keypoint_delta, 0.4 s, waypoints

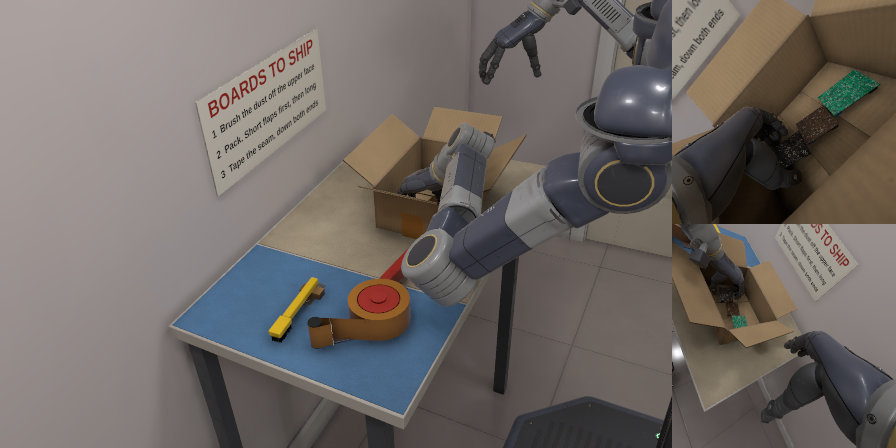R 351 573 1377, 0 100 0, -100 0 -9, 96, tips 15 -12 123, 21 106 124, 4 106 125, -13 107 122, -28 104 102. L 123 765 1127, -2 100 1, 71 2 -70, 58, tips 15 -8 124, 21 -81 126, 4 -80 125, -12 -76 121, -28 -80 110. Base. Camera 788, -5 57 82, 100 9 0

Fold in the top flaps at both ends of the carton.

R500500500 L500500500527500473473499527t500519499i500476499m500475500r500469500l499476492 B500500500
